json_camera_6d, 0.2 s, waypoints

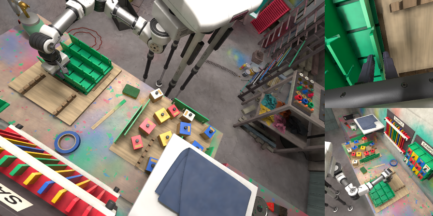R -526 -180 793, -22 35 91, -49 77 -41, 20. Base. Camera 1753, 22 -35 -91
{"arm": {"position": [-0.526, -0.180, 0.793], "rotation": [0.841, 0.542, 0.000, -0.494, 0.766, -0.412], "gripper": 0.020}, "base": [0.000, 0.000, 0.000]}

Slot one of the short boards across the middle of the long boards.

{"arm": {"position": [-0.519, -0.185, 0.774], "rotation": [0.836, 0.549, -0.003, -0.501, 0.761, -0.412], "gripper": 0.020}, "base": [0.000, 0.000, 0.000]}
